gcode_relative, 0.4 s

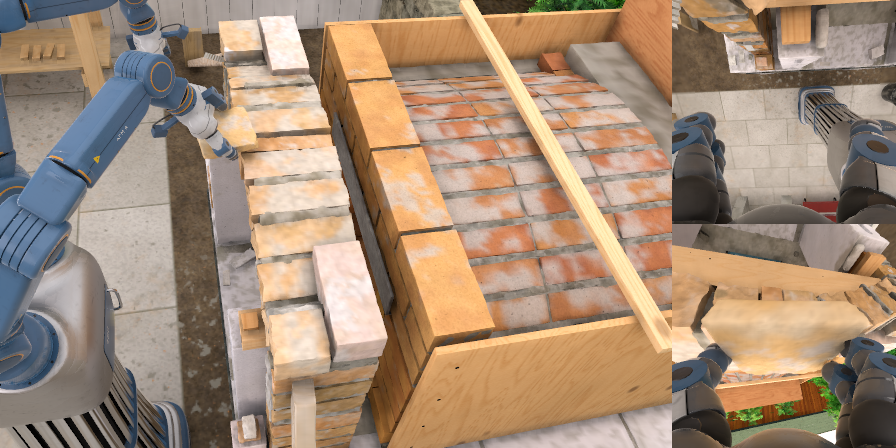R 481 92 687, 52 25 -82, -18 97 18, 89, tips 0 -58 116, 15 58 118, -15 49 118. L 369 409 584, 16 0 -99, 1 -100 0, 115, tips 0 72 115, 15 -70 117, -15 -70 117. Camera 442 -788 1513, 20 59 -78, 97 -21 9

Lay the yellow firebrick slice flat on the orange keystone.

T1 G91 G1 X70.6 Y0.2 Z-5.2 A0.0 B0.0 C0.0 S73.9
